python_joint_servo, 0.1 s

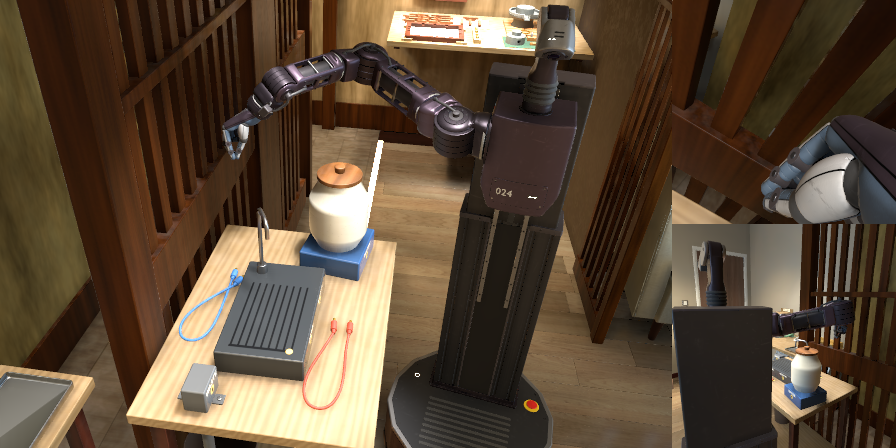R joints 69 130 -72 99 -105 60 -114, 179 -664 297, 20 1 -98, 13 -99 2, 0, tips 13 37 105, 20 44 106, 5 43 105, -8 34 53, -18 33 48. Torso joints 705. Base. Camera 1318 -30 980, -78 -26 -57, -33 95 2
arm.servo_j([1.205, 2.264, -1.265, 1.734, -1.837, 1.047, -1.994])
arm.gripper.move(0.000)
arm.move_thumb(0.013, 0.037, 0.105)
arm.move_index(0.020, 0.044, 0.106)
arm.move_middle(0.005, 0.043, 0.105)
arm.move_ring(-0.008, 0.034, 0.053)
arm.move_little(-0.018, 0.033, 0.048)
torso.move(0.705)
base.move(0.000, 0.000, 0.000)

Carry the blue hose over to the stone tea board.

arm.servo_j([1.201, 2.260, -1.262, 1.736, -1.841, 1.050, -1.987])
arm.move_thumb(0.013, 0.040, 0.104)
arm.move_index(0.019, 0.041, 0.105)
arm.move_middle(0.005, 0.041, 0.104)
base.move(0.022, 0.008, -0.017)
